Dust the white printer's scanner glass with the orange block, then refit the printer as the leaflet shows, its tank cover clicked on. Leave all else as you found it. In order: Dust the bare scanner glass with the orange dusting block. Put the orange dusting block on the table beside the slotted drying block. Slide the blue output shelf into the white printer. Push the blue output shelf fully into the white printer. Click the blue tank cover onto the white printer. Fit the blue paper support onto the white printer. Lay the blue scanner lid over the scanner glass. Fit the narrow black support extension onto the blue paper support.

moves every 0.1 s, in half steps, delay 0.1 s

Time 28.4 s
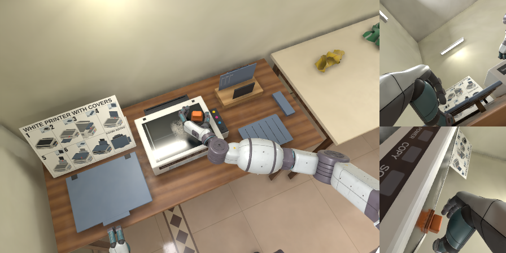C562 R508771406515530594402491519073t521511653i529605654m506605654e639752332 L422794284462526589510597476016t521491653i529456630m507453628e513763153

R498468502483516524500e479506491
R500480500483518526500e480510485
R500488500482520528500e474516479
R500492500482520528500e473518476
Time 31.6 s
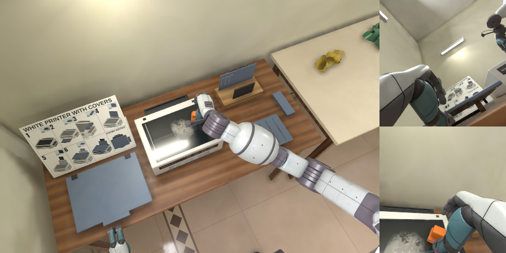C562 R509765405476594523506477597073t521511653i529605654m506605654e624756326 L422794284462526589510597476016t521491653i529456630m507453628e513764153

R496526514500494502500t500509500i500492500m500493500
R499536512t500512500i500490500m500490500
R501536506t500510500i500489500m500489500
R500532500t500503500i500495500m500495500
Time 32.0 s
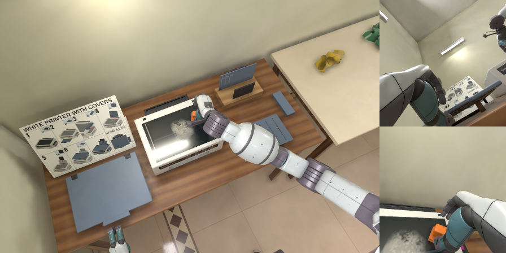C562 R508770407475594522504478597055t521521653i529596654m506597654e625756325 L422794284462526589510597476016t521491653i529456630m507453628e513764153

R500530498t500502500i500495500m500495500
R500518498t500497500i501500500m499500500
R500508500t501506499i500495499m500497499
Rt500501500i500499500m500499500e503494506
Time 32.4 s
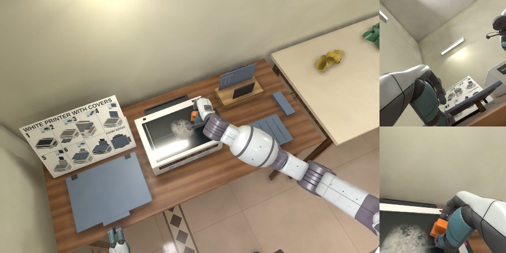C562 R508775406475594523504478597048t521523653i530591654m506592654e625758323 L422794284462526589510597476016t521491653i529456630m507453628e513764153

Rt500502500
Rt501510499i500494500m500496500
Rt500501500i500499500m500499500
Rt500503500i500497500m500496500
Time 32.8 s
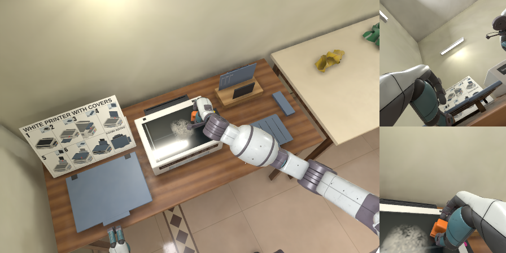C562 R508775407475594523504478597038t522530653i530586654m506589654e626757324 L422794284462526589510597476016t521491653i529456630m507453628e513763153

Rt499502501i500496501m500494501
Rt500507500i500492500m500491500
Rt500510500i500490500m500489500
Rt500504500i500494500m500494500
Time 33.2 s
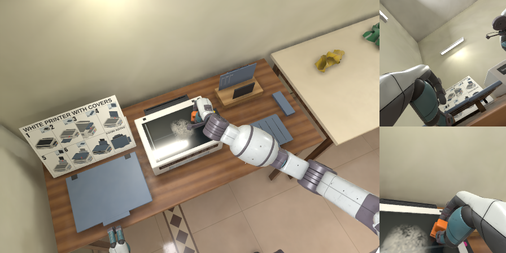C562 R508775407475594523504478597028t522533653i530581655m506582655e626757324 L422794284462526589510597476016t521491653i529456630m507453628e513763153

Rt500499500i500499500m500499500
Rt501514496i500491497m500497498
Rt503528491i500483494m500492496
Rt504537486i500477491m500489495
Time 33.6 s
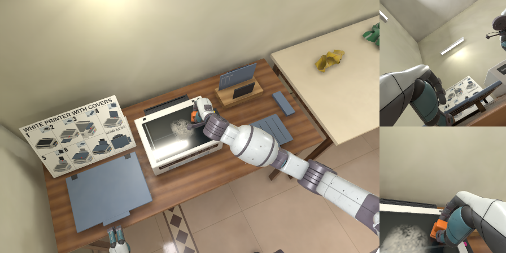C562 R508775407475594523504478597024t521534653i530579655m506579654e626757324 L422794284462526589510597476016t521491653i529456630m507453628e513763153

R500498500500498500500
R494482499500496500500t504536486i499476491m501488495
R482464498500494500500
R455458492500486500500
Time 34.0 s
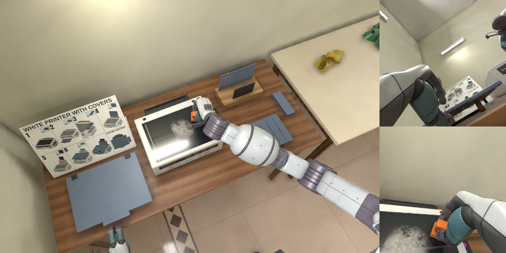C562 R507773406474594522502478597022t521536653i531578654m506579654e626757324 L422794284462526589510597476016t521491653i529456630m507453628e513763153

R431472485500482500500
R437494488500484500500
R461512491500490500500t504534487i499478492m500489496
R486516498
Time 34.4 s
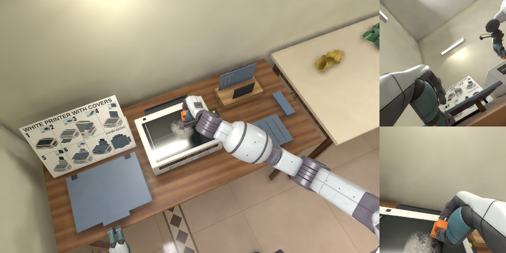C562 R496769404473594519491478597022t521536653i531578654m506579654e619754327 L422794284462526589510597476016t521491653i529456630m507453628e513763153

R496504500500498502500
Rt505533488i498479492
R502500500
hold
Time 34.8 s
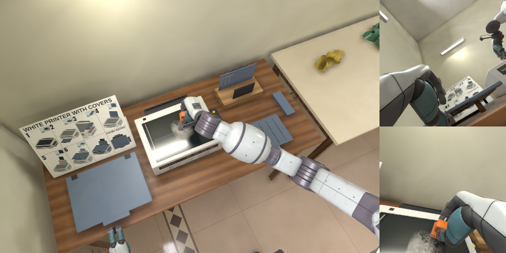C562 R495770404472594519490478597022t521536653i530578654m506578654e618754326 L423794284462526589510597476016t521491653i529456630m507453628e513763153

Rt504532488
R500504502498500500500i500479493e501496506
R500514502494502499500m501490497e498496504
R500520502492504499500
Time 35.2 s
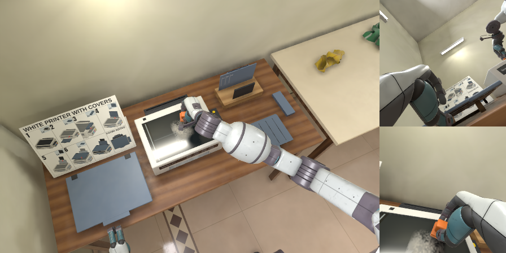C562 R495771404472594518490479597022t522536653i529578654m506578654e618753327 L422794284462526589510597476016t521491653i529456630m507453628e513763153

R498522502490504499500
R503520494492502499500t504531489i500480493m500490496
R508514481494502499500
R517510462t504530490m500491496
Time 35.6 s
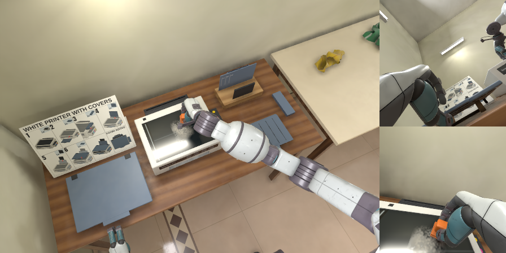C562 R495775403473595513492485599022t522536653i530578654m506578654e617753326 L422794284462526589510597476016t521491653i529456630m507453628e513763153

R525506447i499481493
R528506437e537526476
R528504435e537524476
R522504436t504531489e527522475
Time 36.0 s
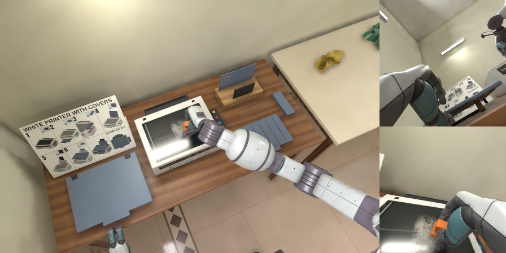C562 R500775392473595513493485599022t522535653i530578654m506578654e622758322 L423794284462526589510597476016t521491653i529456630m507453628e513763153

R510504437e513520473
R486504448e490512481
R460504469t504532489i499480493m500490497e465500490
R447504502e451488502
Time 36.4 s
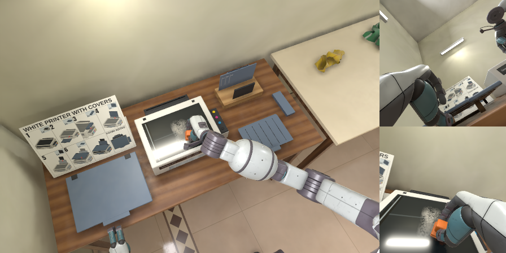C562 R500775381473595513493485599022t522535653i530578654m506578654e625762317 L423794284462526589510597476016t521491653i529456630m507453628e513763153

R453506537e456480517
R466506560
R472506567
R472506567t503531489i500481493m501492497
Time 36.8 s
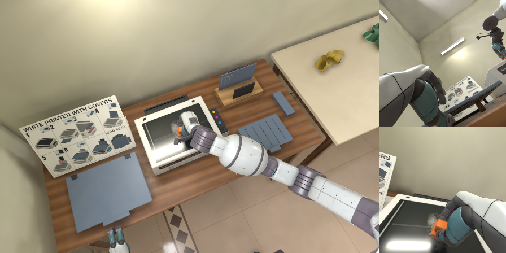C562 R491775388473596512493485599022t522535653i530578654m505577654e616758319 L422794284462526589510597476016t521491653i529456630m507453628e513763153

R468506565
R458506543
R446506512e455478507
R455506476
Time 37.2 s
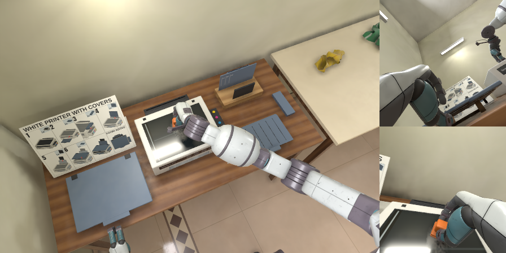C562 R484775399473596512493486599022t522535653i530577654m506578654e608753324 L423794284462526589510597476016t521491653i529456630m507453628e513763153

R482506449
R510506437t504532489m500491497
R522506432
R528506433e533530476
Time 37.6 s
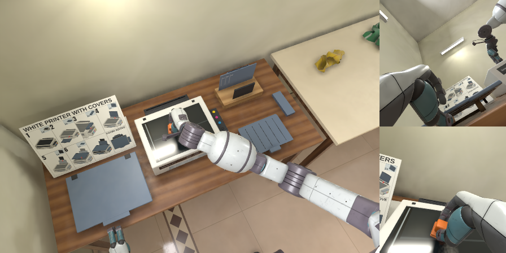C562 R481775389473595512493485599022t522535653i530578654m506578654e605754321 L422794284462526589510597476016t521491653i529456630m507453628e513763153

R528506433e535526476
R529494447
R528474469
R538460499
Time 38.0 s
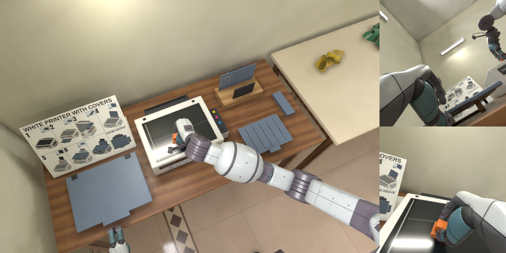C562 R487774377473595512493485599022t522535653i530578654m506578654e612759316 L422794284462526589510597477016t521491653i529456630m507453628e513763153

R557458529
R576472552e562492536
R585484561e579484548
R593492566e586486541
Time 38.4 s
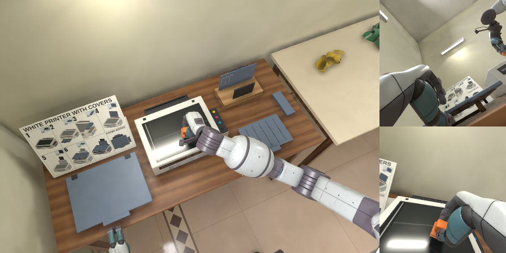C562 R499767384473596512493485599022t522535653i530578654m506578654e620759319 L422794284462526589510597476016t521491653i529456630m507453628e513763153

R593494566e583490528
R593498564e580490522
R591496564e576488519
R581496558e567488514
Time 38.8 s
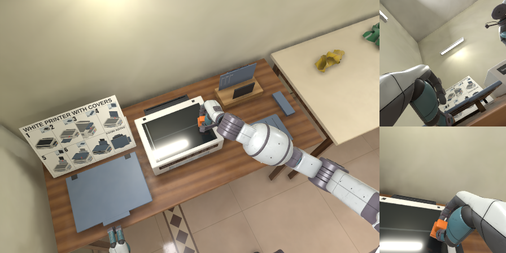C562 R519766397473596512493486599022t522535653i530578654m506578654e637757326 L422794284462526589510597476016t521491653i529456630m507453628e513763153

R565498546e553490511
R543498529
R518500514
hold
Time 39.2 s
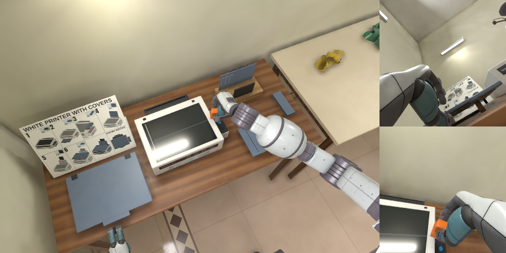C562 R531765405473596512493486599022t522535653i530578654m506578654e649754328 L423794284462526589510597476016t521491653i529456630m507453628e513763153

hold
hold
R523490509500494502500
R546484520499488506500
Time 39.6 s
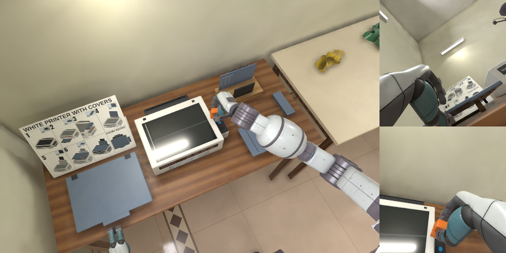C562 R531765406473596512492486599022t522535653i530578654m506578654e649754328 L422794284462526589510597476016t521491653i529456630m507453628e513763153

R569504533499486508500
R576536538497484506500
R576564540498484502500e588486493
R566576540500484500500
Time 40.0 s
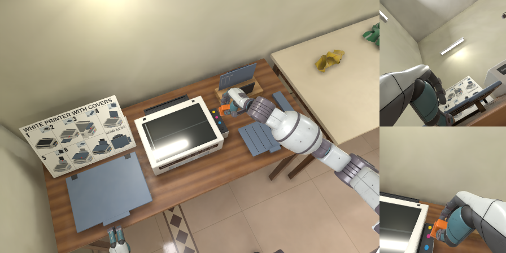C562 R544769412469595507482487598022t522535653i530578654m506578654e663753328 L423794284462526589510597476016t521491653i529456630m507453628e513763153

R554588539502488498500
R548592538502490498500
R540594539502492496500
R534592538503494494500
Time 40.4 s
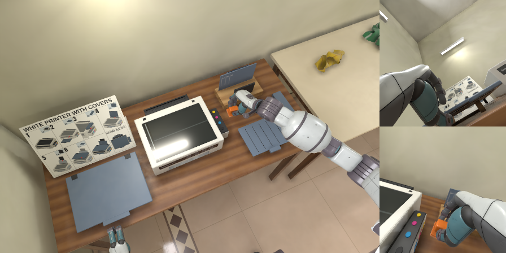C562 R555786420469595505474486595022t522535653i530578654m506578654e674751326 L422794284462526589510597476016t521491653i529456630m507453628e513763153

R521578529503496494500
R510558517e496500500
R503544506e496502498
R502532502502500500500e497504496
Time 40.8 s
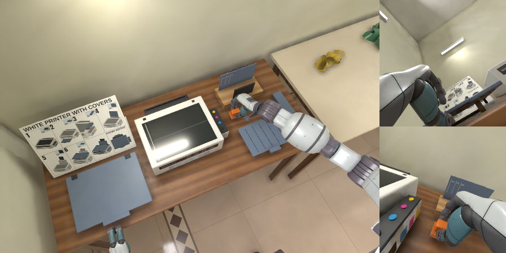C562 R559801425472596506471486595022t522535653i530578654m506578654e674751326 L422794284462526589510597476016t521491653i529456630m507453628e513763153

R502520500e497506494
R500504502e498504498
Re498502500
hold
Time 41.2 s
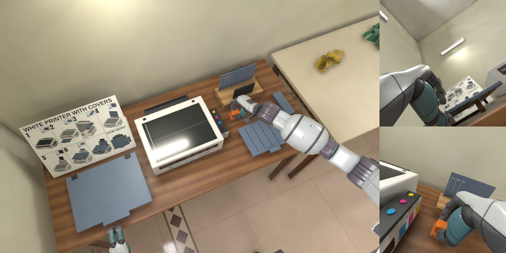C562 R560805426472596506471485594022t522535653i530578654m506578654e674751325 L422794284462526589510597476016t521491653i529456630m507453628e513763153

Rt503524492i499486495m500493497
Rt501508498i500495499m500498499
Rt500499500i500501500m500501500
hold
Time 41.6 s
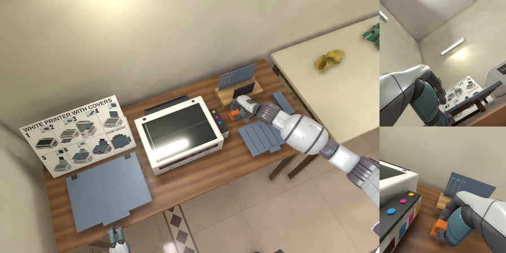C562 R559805426472596506471485594024t522534653i530578654m506579654e674752325 L422794284462526589510597476016t521491653i529456630m507453628e513763153

Ri500501500m500501500
Rt500500499m500501500
Rt500498500i500503500m500503500
Rt500494500i500507500m500507500
Rt500491500i500511500m500510500
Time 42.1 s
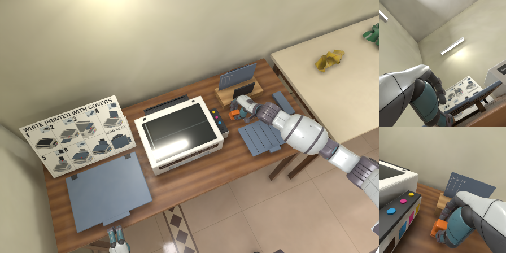C562 R560805426472596506471485595028t522532653i530581655m506581654e674752325 L422794284462526589510597476016t521491653i529456630m507453628e513763153

Rt500494500i500508500
Rm500504500
hold
R500496500t500501500
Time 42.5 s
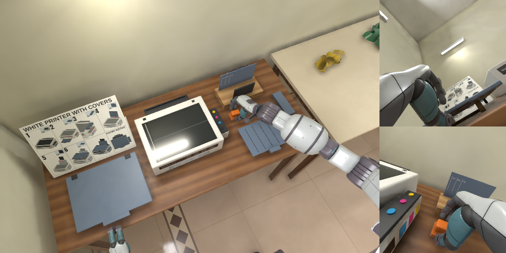C562 R559805426472596506471485595045t521525653i530591655m506590654e674752325 L422794284462526589510597476016t521491653i529456630m507453628e513763153

R500476500
R502454496
R512448485502498498500
R524460469503498494500
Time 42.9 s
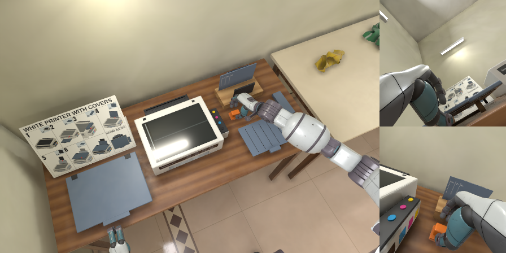C562 R560798425472596507471485594044t521526653i530591655m506590654e675751326 L422794284462525589510597477016t521491653i529456630m507453628e513763153

R543470447505498493500
R557472430505498491500
R566478420507496491500e587484462
R567480418507496491500e589478461
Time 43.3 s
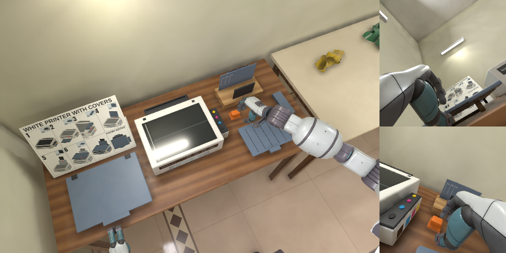C562 R569792414477597510469483593044t521526653i530591655m506590654e686749321 L422794284462526589510597476016t521491653i529456630m507453628e513763153

R569486416505496491500e586476458
R567488416505498491500e582474458
R567490416505498491500
R569490416505496491500
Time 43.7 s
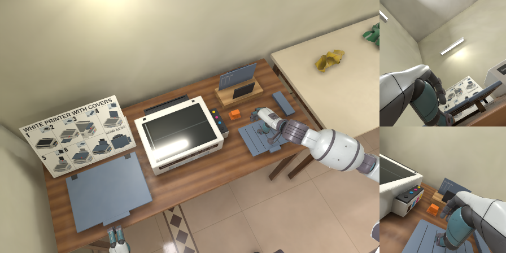C562 R584789397483597515466480592044t521526653i530591655m506590654e704745312 L422794284462526589510597476016t521491653i529456630m507453628e513763153

R569490418505496491500
R569494418505496491500
R562502423505498491500e567454460
R552508434505498493500
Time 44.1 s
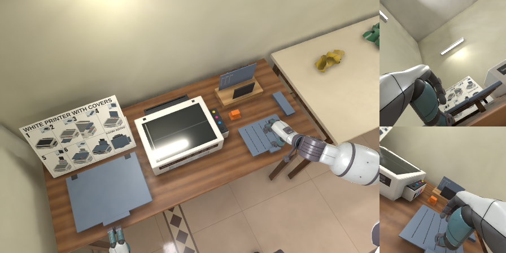C562 R598787380488597519462478590044t521526653i530591655m506590654e720737302 L422794284462526589510597476016t521491653i529456630m507453628e513763153

R533522460503498494500
R516534482
R502526496
R500512500
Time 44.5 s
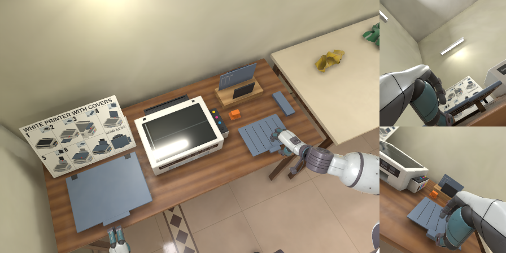C562 R604791372491597521461477589044t521526653i530591655m506590654e728732296 L422794284462526589510597476016t521491653i529456630m507453628e513763153

hold
hold
R504516502498502500500t500501500i499499500m500498500
R505534505t500504500i499495500m500496500
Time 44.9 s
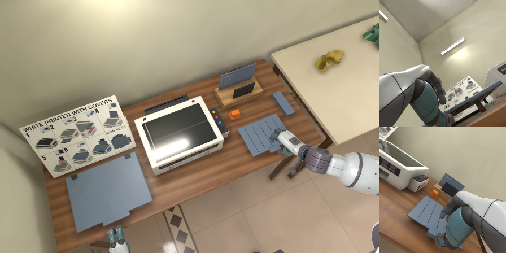C562 R604792372491597521461477589044t521526653i530591655m506590654e728733296 L422794284462526589510597476016t521491653i529456630m507453628e513763153

R504542502t500508499i500495499m500497499
R502538500t499500500i500499500m500499500
R500534500t500499500i501500500
R500530500t501509498i500494499m500497499
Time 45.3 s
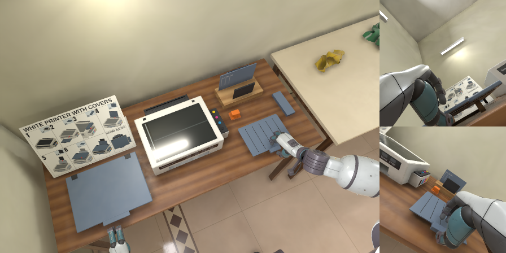C562 R605800373492598520462478590036t521530653i530587654m506587654e726736293 L422794284462526589510597476016t521491653i529456630m507453628e513763153

R500520500t500500501i500500501m500499500
Rt500504500i500498500m500498500
Rt499495501i500503501m500501501
Ri500501500
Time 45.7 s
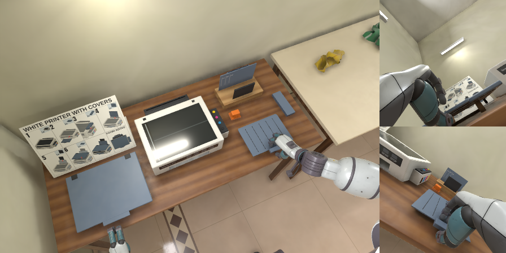C562 R605804373492598520462478590032t522533653i530585655m506586654e725738292 L422794284462526589510597476016t521491653i529456630m507453628e513763153

Rt500500501i500499500m500499500
Rt500505500i500494500m500495500
Rt500509500i500491500m500492500
Rt500511500i500489500m500490500
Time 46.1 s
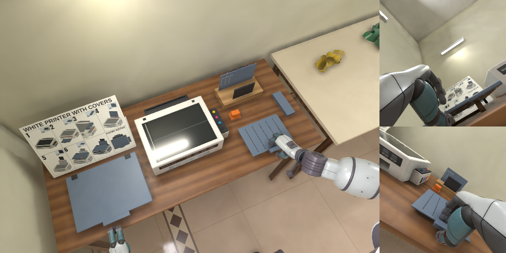C562 R605804373492598520462478590029t521533653i530582655m506583654e725738292 L422794284462526589510597476016t521491653i529456630m507453628e513763153

Rt500510500i500494500m500490500
Rt500499500i500498500m500498500
R500502500498500500500t501513496i499491497m500497498
Rt503526490i499483494m501493496
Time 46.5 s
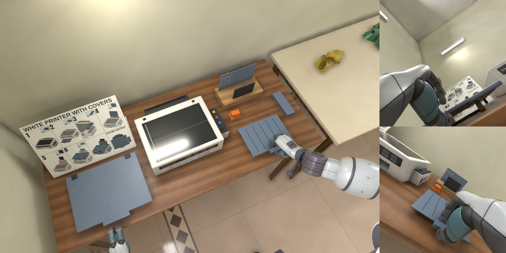C562 R605803373492598520462478590019t521538654i530577655m506577655e725738292 L422794284462526589510597476016t521491653i529456630m507453628e513763153

R500500498t504536485i499477491m501490495
R496488479i500477490m501489495e506494499
R489474456t504536485i500475490m500487495e507496493
R479476429e501510476
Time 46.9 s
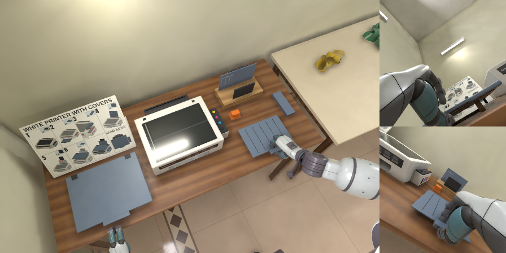C562 R604802370491598520462479590015t521541653i530576655m506577654e726737292 L422794284462526589510597476016t521491653i529456630m507453628e513763153

R467488411e491528461
R453496406e475544457
R442500412e461556457
R429502425t505534486i497477491e442568463
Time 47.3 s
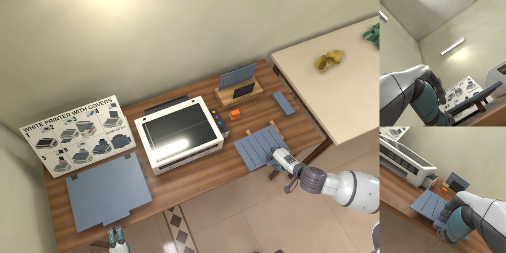C562 R597800352492598520462479590015t521541653i532575655m506577655e724742285 L422794284462526589510597476016t521491653i529456630m507453628e513763153

R417502437e427574469
R408502448e414574475
R405502456e408570479
R402502458t505533487m501489495e404564480
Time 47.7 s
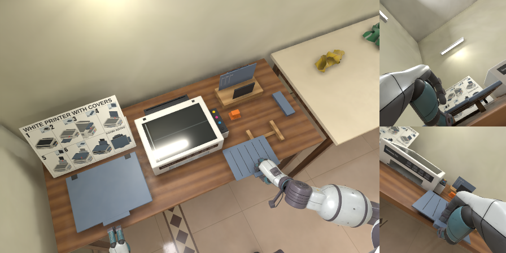C562 R579800340492598520462479590015t521541653i528576655m505576654e710757278 L422794284462525589510597477016t521491653i529456630m507453628e513764153

R402506458e402560478
R402504458e400554478
R403506456t504532487i501477491e402548478
R402504458e402540480
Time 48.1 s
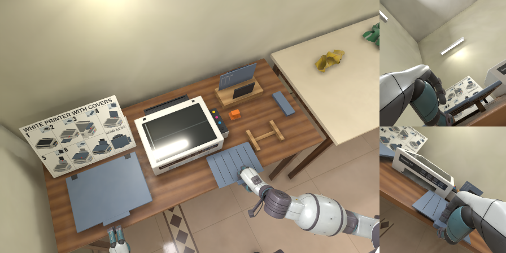C562 R559801331492598519461479590015t521541653i528576655m505576654e689769274 L422794284462526589510597476016t521491653i529456630m507453628e513764153

R402506460e402534480
R404508460e404530478
R404510460e404526478
R404510460500500502500e406520478
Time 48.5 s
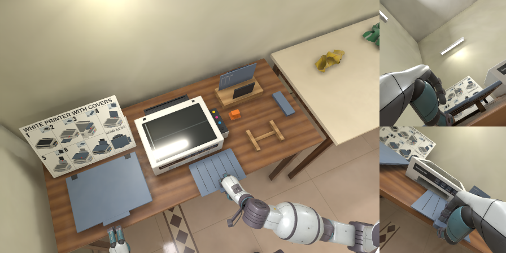C562 R538803323492598520461479590015t521541653i531576655m506577654e669777270 L422794284462526589510597476016t521491653i529456630m507453628e513763153

R406510460e410514481
R424508466e426508483
R443506475e447506487
R471502486e472502495
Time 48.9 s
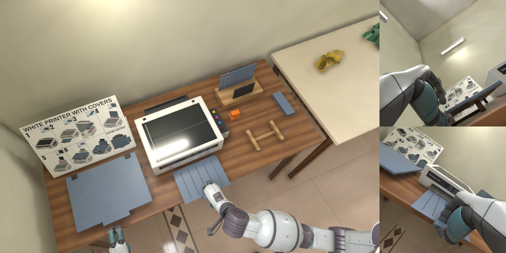C562 R520804315492598520461479590015t521541653i531576655m506577654e650780266 L422794284462526589510597476016t521491653i529456630m507453628e513763153

hold
hold
hold
hold
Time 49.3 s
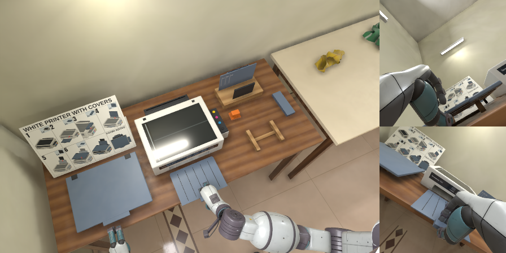C562 R518805314492598519461479590015t521541653i531576655m506577654e646781265 L423794284462526589510597476016t521491653i529456630m507453628e513763153

hold
R495500509504500502500
R490500519
R489500525504502500500
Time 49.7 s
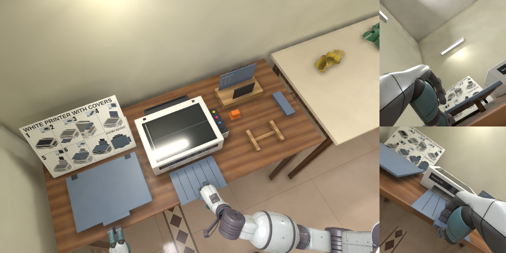C562 R518805316491597521462477589015t521541653i531576655m506577654e647781265 L422794284462526589510597476016t521491653i529456630m507453628e513763153

R489500525
R489500525
R489500523
R494500515
